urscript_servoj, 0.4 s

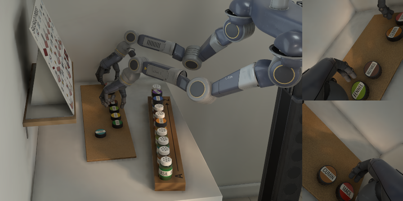R joints 53 51 -37 59 45 -68 -31, 596 -469 904, 1 -5 -100, 99 14 0, 51, tips 15 14 125, 24 80 126, 6 80 125, -10 40 66, -21 39 59. L joints -34 66 -33 27 14 -56 27, 597 -229 903, 0 0 -100, -89 45 0, 51, tips 15 -14 124, 24 -79 125, 6 -80 125, -10 -40 66, -21 -39 59. Torso joints 612. Base. Camera 759 1364 1772, -17 -87 -47, -98 18 3
servoj([0.9176, 0.8949, -0.6490, 1.0311, 0.7806, -1.1916, -0.5454]) # right
rq_move(121) # right
set_thumb([0.015, 0.014, 0.125]) # right
set_index([0.024, 0.080, 0.126]) # right
set_middle([0.006, 0.080, 0.125]) # right
set_ring([-0.010, 0.040, 0.066]) # right
set_little([-0.021, 0.039, 0.059]) # right
servoj([-0.5977, 1.1582, -0.5729, 0.4707, 0.2449, -0.9692, 0.4661]) # left
rq_move(120) # left
set_thumb([0.015, -0.014, 0.124]) # left
set_index([0.024, -0.079, 0.125]) # left
set_middle([0.006, -0.080, 0.125]) # left
set_ring([-0.010, -0.040, 0.066]) # left
set_little([-0.021, -0.039, 0.059]) # left
set_torso([0.612])
set_base([0.000, 0.000, 0.0000])

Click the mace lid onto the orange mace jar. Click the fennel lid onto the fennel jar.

servoj([0.9130, 0.8688, -0.6495, 1.0084, 0.7702, -1.1518, -0.5577]) # right
rq_move(157) # right
set_thumb([0.015, 0.021, 0.125]) # right
set_index([0.024, 0.072, 0.126]) # right
set_middle([0.006, 0.072, 0.125]) # right
servoj([-0.6125, 1.1499, -0.5717, 0.4163, 0.2395, -0.9107, 0.4703]) # left
rq_move(155) # left
set_thumb([0.015, -0.020, 0.124]) # left
set_index([0.024, -0.072, 0.125]) # left
set_middle([0.006, -0.072, 0.125]) # left
set_little([-0.022, -0.039, 0.060]) # left
set_base([0.000, 0.000, 0.0001])
